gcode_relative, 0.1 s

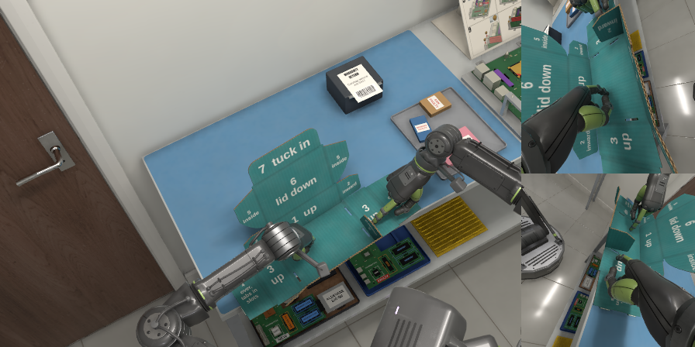R 525 -161 862, 0 -11 -99, -14 98 -11, 0, tips 32 82 89, 23 138 103, 5 40 64, -10 37 59, -22 38 55. L 455 151 881, -1 34 -94, -69 68 25, 0, tips 33 -78 95, 29 -109 121, 6 -40 64, -10 -37 59, -22 -37 55. Base. Camera -195 181 2231, 56 -1 -83, -20 -97 -13

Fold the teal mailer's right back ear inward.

T1 G91 G1 X17.0 Y-8.5 Z-1.7 A1.4 B-0.2 C-2.9 S0.0
T1 M100 (index) -0.4 0.6 -1.0
